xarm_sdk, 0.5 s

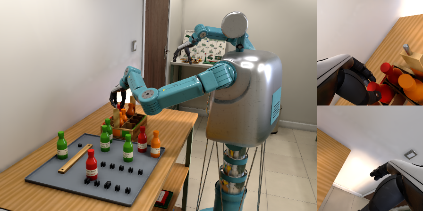R 493 -244 324, 0 0 -100, 100 0 0, 96, tips 15 -12 123, 21 106 124, 4 106 125. L 606 244 130, -1 1 -100, -100 -2 1, 20, tips 16 -29 124, 21 -64 125, 4 -63 125. Base. Camera -379 1369 664, 51 -79 -33, -83 -55 4
right.set_servo_cartesian([492.8, -244.5, 323.5, 179.9, 0.0, 90.0])
right.set_gripper_position(850)
right.move_thumb(15.0, -12.0, 123.1)
right.move_index(21.2, 105.6, 124.3)
right.move_middle(4.0, 106.3, 125.3)
left.set_servo_cartesian([606.4, 244.1, 129.8, 179.3, 0.8, -89.0])
left.set_gripper_position(177)
left.move_thumb(15.7, -28.8, 124.5)
left.move_index(21.2, -64.2, 125.1)
left.move_middle(4.2, -63.5, 125.4)
base.move(0.0, 0.0, 0.0)

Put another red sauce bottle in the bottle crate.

right.set_servo_cartesian([493.2, -244.4, 323.3, 180.0, 0.0, 90.0])
left.set_servo_cartesian([606.5, 244.4, 128.5, 179.2, 0.9, -89.0])
left.set_gripper_position(293)
left.move_thumb(15.6, -22.5, 124.4)
left.move_index(21.2, -70.4, 125.1)
left.move_middle(4.2, -70.8, 125.4)
